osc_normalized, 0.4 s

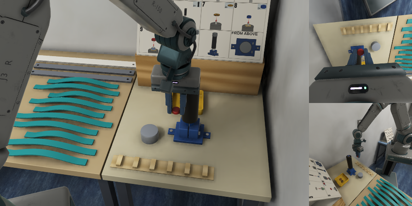R 319 -413 197, 0 -1 -100, 41 91 0, 21. Base. Camera -243 -248 762, 72 -14 -68, -24 -97 -5

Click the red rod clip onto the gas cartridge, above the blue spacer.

[0.317, -0.278, 0.382, 0.000, 0.000, 0.000, 1.00, 0.000, 0.000, 0.000]
